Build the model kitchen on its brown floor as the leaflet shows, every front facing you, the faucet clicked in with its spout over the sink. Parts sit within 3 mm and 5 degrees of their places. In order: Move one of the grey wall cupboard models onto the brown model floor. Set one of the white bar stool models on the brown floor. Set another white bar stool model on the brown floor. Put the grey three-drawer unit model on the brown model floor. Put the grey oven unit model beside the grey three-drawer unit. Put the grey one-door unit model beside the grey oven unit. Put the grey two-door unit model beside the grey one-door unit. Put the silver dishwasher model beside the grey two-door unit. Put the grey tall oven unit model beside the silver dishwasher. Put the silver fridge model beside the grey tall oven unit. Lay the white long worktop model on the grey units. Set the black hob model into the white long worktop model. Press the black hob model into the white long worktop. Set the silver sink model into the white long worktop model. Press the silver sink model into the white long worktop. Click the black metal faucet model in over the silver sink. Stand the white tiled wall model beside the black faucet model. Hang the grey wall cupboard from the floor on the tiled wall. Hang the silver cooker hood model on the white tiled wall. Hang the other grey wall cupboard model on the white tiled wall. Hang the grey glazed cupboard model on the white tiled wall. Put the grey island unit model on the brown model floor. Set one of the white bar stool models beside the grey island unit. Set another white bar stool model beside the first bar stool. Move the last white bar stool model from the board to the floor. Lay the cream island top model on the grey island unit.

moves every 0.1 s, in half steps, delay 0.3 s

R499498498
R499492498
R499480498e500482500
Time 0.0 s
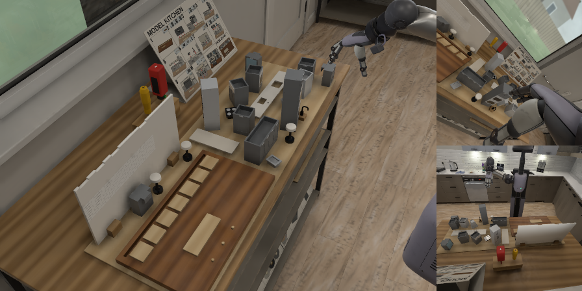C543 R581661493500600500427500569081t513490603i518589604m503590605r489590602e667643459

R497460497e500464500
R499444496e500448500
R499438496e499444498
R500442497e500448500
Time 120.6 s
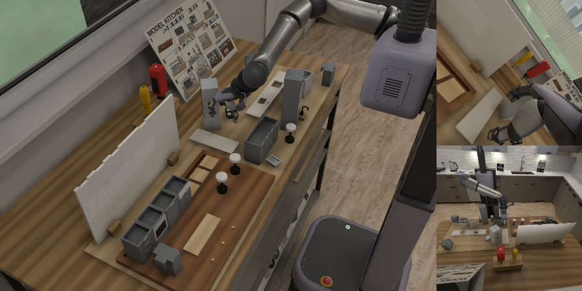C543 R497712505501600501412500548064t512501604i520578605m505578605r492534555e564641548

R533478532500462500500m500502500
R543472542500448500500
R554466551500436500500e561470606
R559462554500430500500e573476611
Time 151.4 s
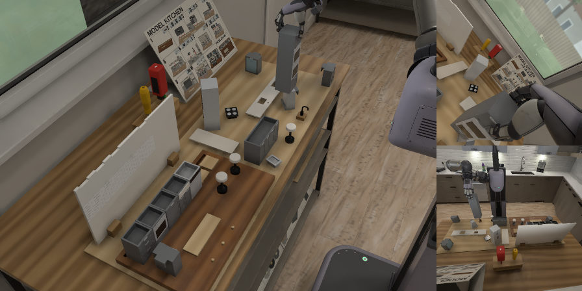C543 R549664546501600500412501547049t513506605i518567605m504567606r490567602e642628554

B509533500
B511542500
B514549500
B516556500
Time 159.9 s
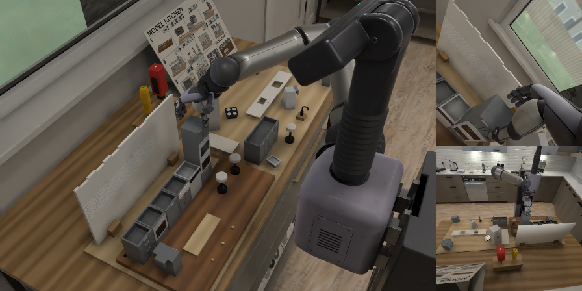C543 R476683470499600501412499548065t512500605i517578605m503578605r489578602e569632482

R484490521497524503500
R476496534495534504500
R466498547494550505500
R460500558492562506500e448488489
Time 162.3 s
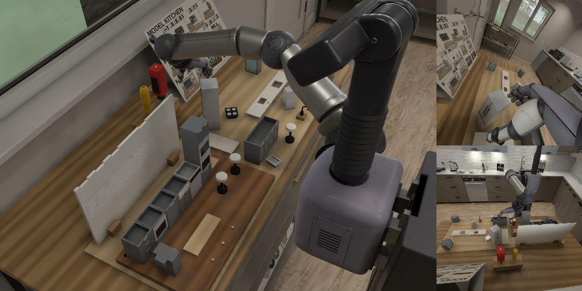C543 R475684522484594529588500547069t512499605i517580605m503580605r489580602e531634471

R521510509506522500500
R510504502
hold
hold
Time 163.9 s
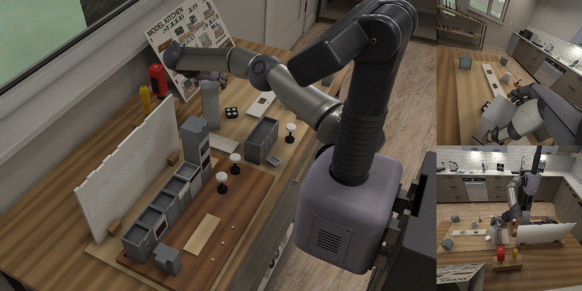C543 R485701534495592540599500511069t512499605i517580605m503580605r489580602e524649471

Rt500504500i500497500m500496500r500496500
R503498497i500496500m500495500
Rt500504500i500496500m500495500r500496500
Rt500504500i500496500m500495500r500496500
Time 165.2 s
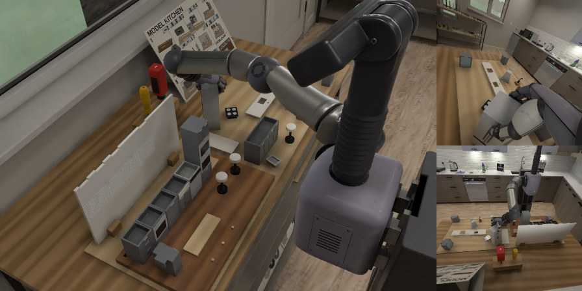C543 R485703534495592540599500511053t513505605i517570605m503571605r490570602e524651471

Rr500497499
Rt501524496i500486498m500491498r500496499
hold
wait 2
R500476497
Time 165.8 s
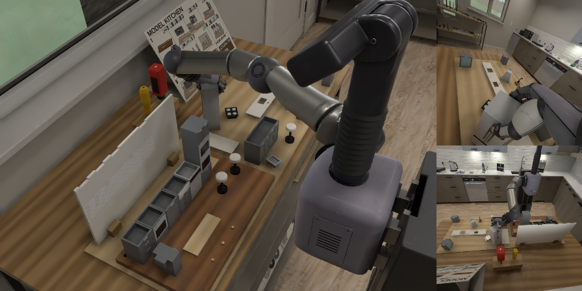C543 R485703534495592540599500511049t513509605i517570605m503570605r489570602e524651471

R499456493500496500500
R493444482502476499500e538446517
R489446465500454500500e561426529
R483462452500436500500e578428530
R480474446498428501500e577438526
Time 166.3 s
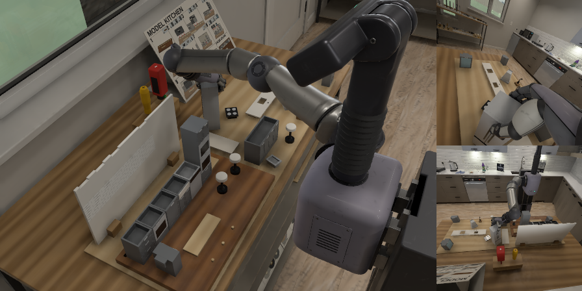C543 R484700534495592540599500513049t513508605i517569605m503570605r489570602e526647472

R479488444500426500500e575458523
R480490446498424501500
R483492446498424501500
R486490446498424501500
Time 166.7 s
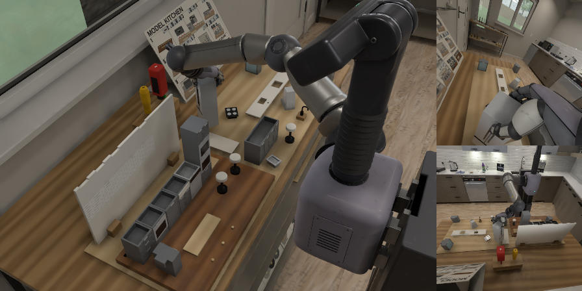C543 R482694528483592536590500543049t513508605i517569605m503569605r489570602e536637476

R492490447500424500500
R493490448500424500500
R496490449500424500500e578510518
R498490449500426500500
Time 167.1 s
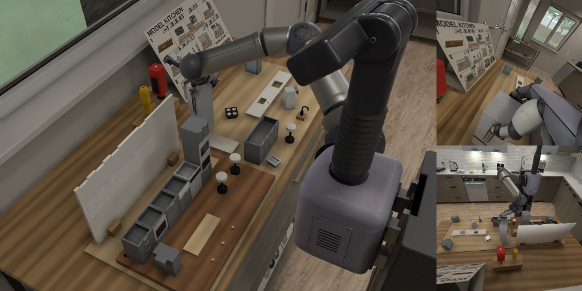C543 R478694519468592525562500579049t513508605i517569605m503569605r489570602e549632479

R503490448500426500500
R507490449500424500500
R511490448498424501500
R514492449498424501500
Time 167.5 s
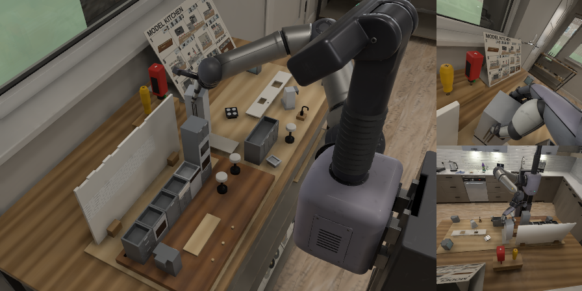C543 R476693509461592506515500599049t513508605i517569605m503569605r489570602e565634482

R517490449500424500500
R518492450500424500500
R520490449501424502500
R521492451500426500500
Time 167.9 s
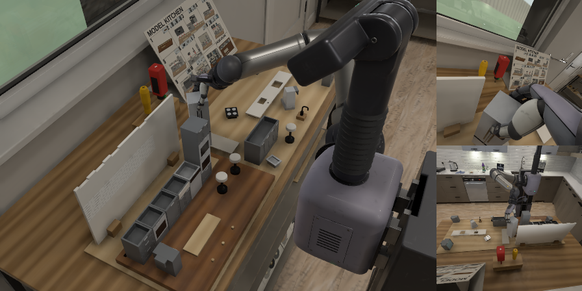C543 R478692501461592490475500597049t513508605i517569605m503569605r489570602e576638483

R522494452500428500500
R521496456500434500500
R516504466501448502500
R512512477501466502500
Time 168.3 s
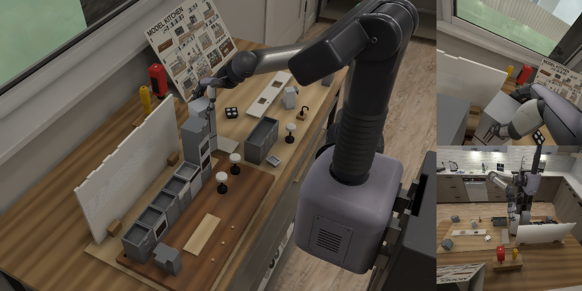C543 R482691491471592472431500572049t513508605i517569605m503569605r489570602e587647483

R507514486500482500500
hold
hold
hold
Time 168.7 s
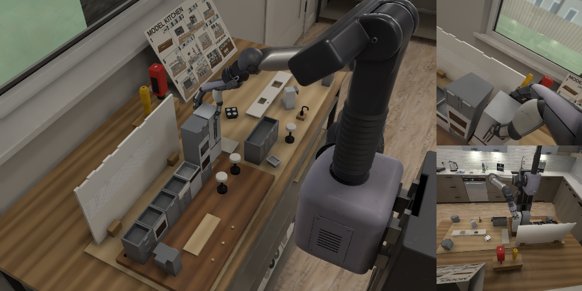C543 R485692485479592466414499551049t513508605i517569605m503569605r489570602e589650483

hold
hold
Rt500524496m501492499r501496500
R500498497
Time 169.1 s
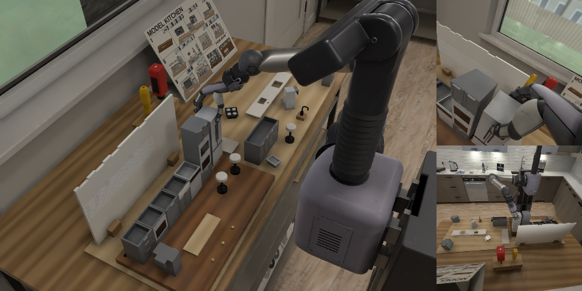C543 R485693485481592465412500548049t513508605i517569605m503569605r489570602e589650483

hold
hold
hold
hold
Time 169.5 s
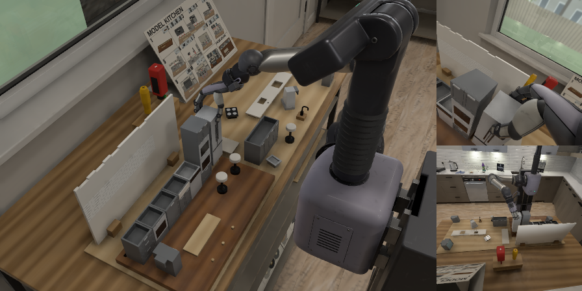C543 R485693485481592465412500548049t512508605i518569605m504570605r490570602e589650483

hold
R496498493
R494502487502500499500
R493504485
R494506487
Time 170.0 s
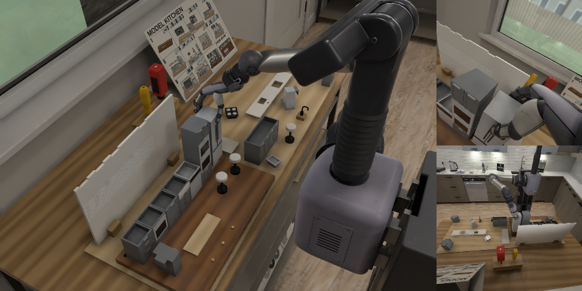C543 R485694485481592465412500548049t512508605i518569605m504570605r490570602e589650483

R495506491
R498506494
R500506497
R500506497499500498500
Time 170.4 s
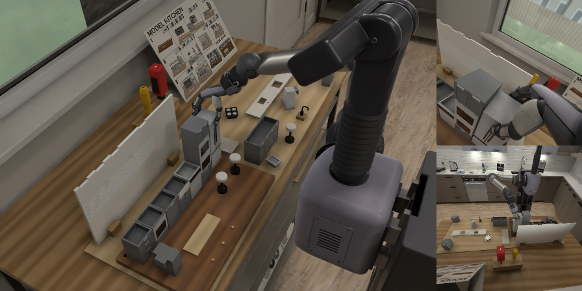C543 R484695483482592465412500548049t512508605i518569605m504570605r490570602e588649483

R500506497
R500504497500500500500
R500502497501500502500
R499500498503500503500
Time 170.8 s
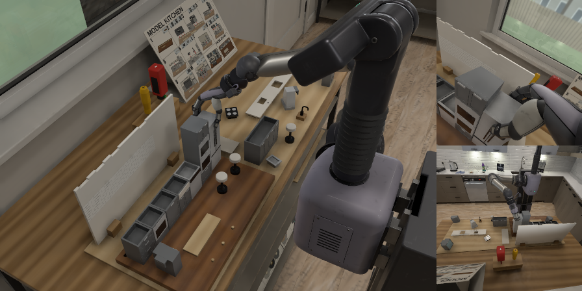C543 R484697483482592465412501548049t512508605i518569605m504570605r490570602e587649483

R499500498t502524496
hold
R500500497
R500502497
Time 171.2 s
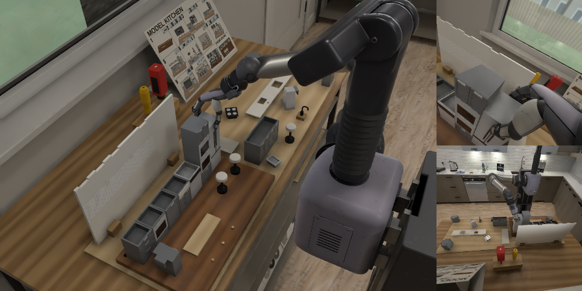C543 R484698483481592465412500548049t512508605i518569605m504570605r490570602e587649483

hold
hold
hold
hold
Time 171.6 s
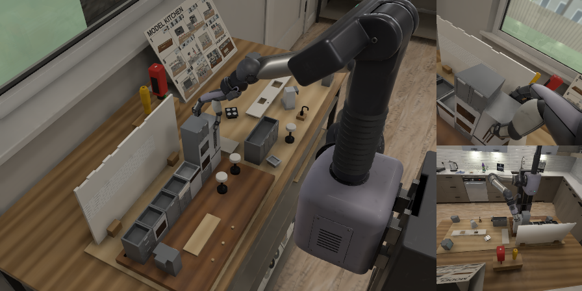C543 R484698483481592466412500548049t513508605i518569605m504569605r490570602e587649483

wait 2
R500500497t500512499i500493500m500496500r500498500
Rt499500500i500499500m500499500r500499500
Rt500499500i500502500m500501500r500502500
Rt500498500i500503500m500503500r500503500
Rt500497500i500504500m500504500r500505500
Rt500493500i500507500m500508500r500507500
Rt500495500i500505500m500506500
Rm500503500
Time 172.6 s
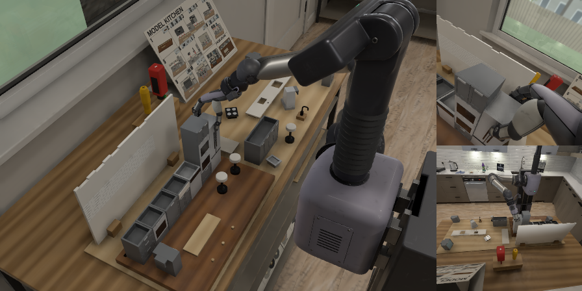C543 R484699483481592466412499548053t513506605i518571605m504571606r490571602e587649483

R499498498
Rt500501500
hold
hold
R500478497
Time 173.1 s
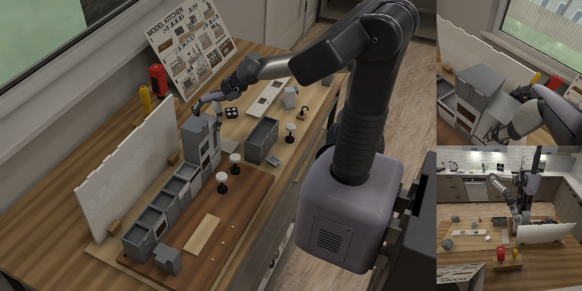C543 R484699483481592466412499548064t513500605i518577605m504578606r490578602e587649483

R501456502
R512440527504500499500
R525446560507502496500t500495500i500505500m500505500r500505500
R541480594510502494500
R549520616512502492500t500496500
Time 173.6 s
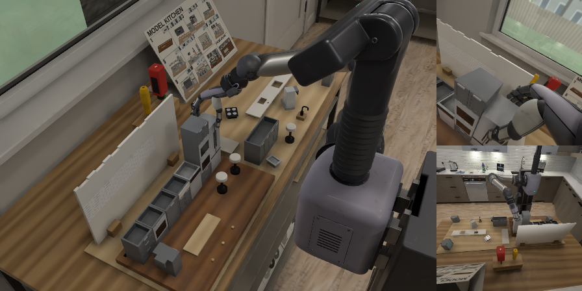C543 R484694483481592466412499548064t513501605i518577605m504578606r490578602e588649483

R554556625513500491500r500501500
R552572626516500491500
R552576623516502491500
R552578623516502491500
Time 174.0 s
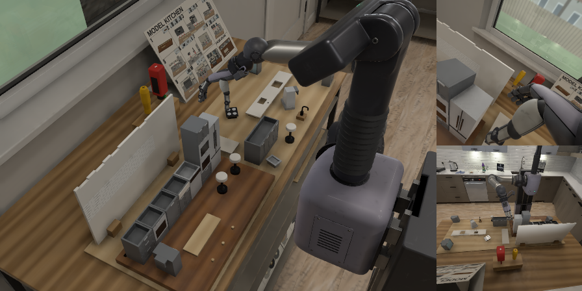C543 R491692500483594471413499549073t513496605i518582605m504582606r490583602e591652483

R554576625515502490500
R554576625515502490500
R551572619516502491500
R546566610515502493500
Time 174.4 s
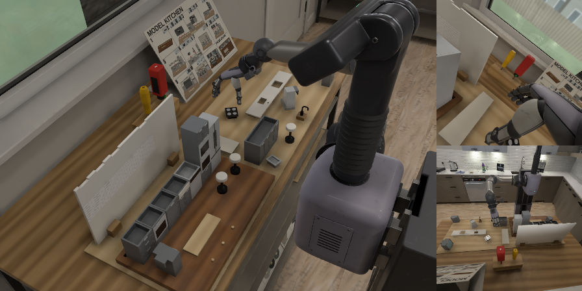C543 R502707525489597481413500549074t513496605i518582605m504582606r490583602e589653483

R538552588513500494500
R526538565509500495500
R516520534
R506508513
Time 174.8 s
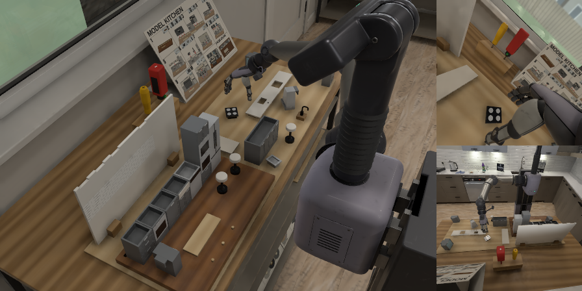C543 R509718543493599488413500550074t513496605i518582605m504582606r490583602e582652485

hold
hold
hold
hold
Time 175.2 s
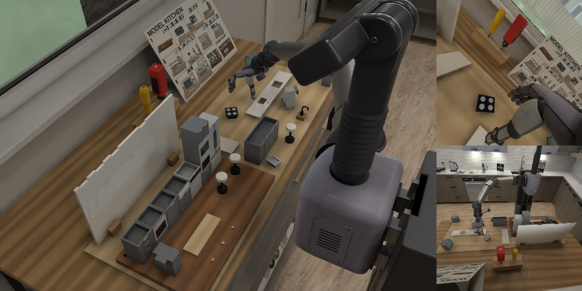C543 R512722550494599490413500549074t513496605i518582605m504582606r490583602e575654486

B500499500
B497492500
B493479500
B489464500
B485452500
B483445499
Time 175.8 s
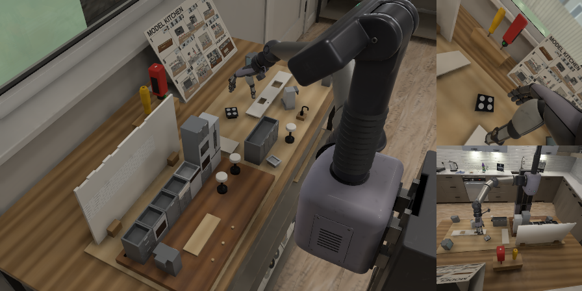C543 R513722550495599491413500550074t513496605i518582605m504582606r490583602e576654487

B482444499
B483448500
B485456500
B490467500
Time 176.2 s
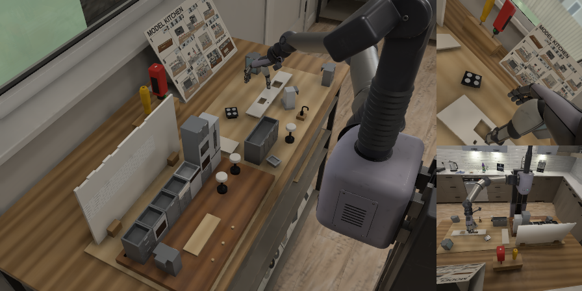C543 R529723566494599490413500550074t513496605i518582605m504582606r490583602e590654500

B495482500
hold
R494496492502500499500
R496496493
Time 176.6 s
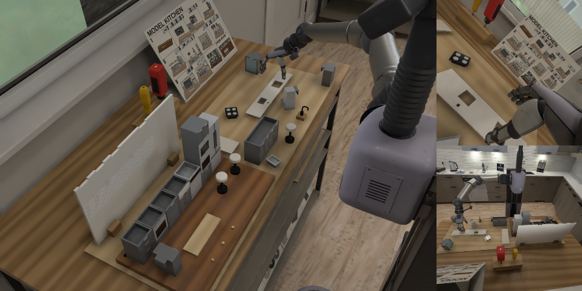C543 R542722578494599490413500550074t513496605i518582605m504582606r490583602e604654514

hold
hold
hold
hold
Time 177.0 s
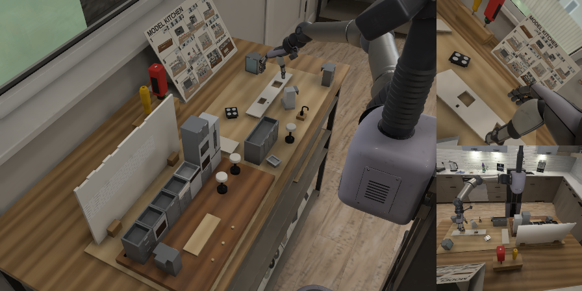C543 R541722578495599491413500550074t513496605i518582605m504582606r490583602e605654515

R499500496
R500514497
R500530497
R499538496
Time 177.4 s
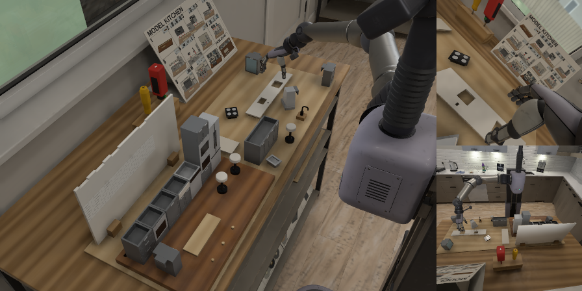C543 R542722578494599491413500550074t513496605i518582605m504582606r490583602e605654515

R499538496
R499526496
hold
hold
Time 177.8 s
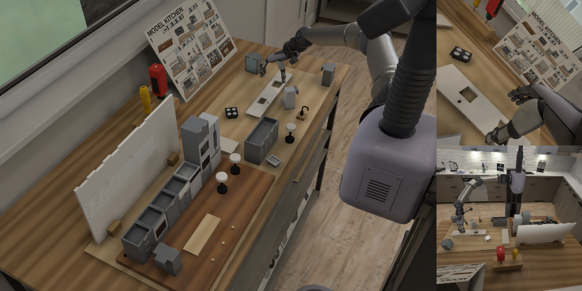C543 R542728578495599491413500550074t513496605i518582605m504582606r490583602e604656515

hold
R498506491
R494516484502500499500
R494526481
R494528481
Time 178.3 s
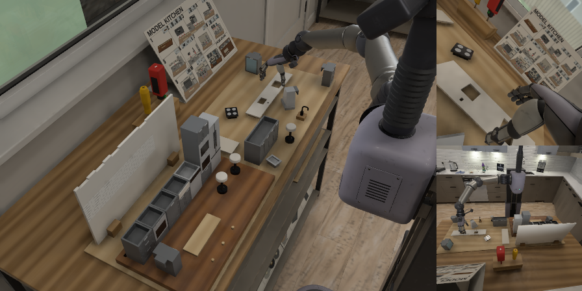C543 R542730578494599491413500550074t513496605i518582605m504582606r490583602e603657515

R497530487
R496532493
R499532496
R500530497500502500500
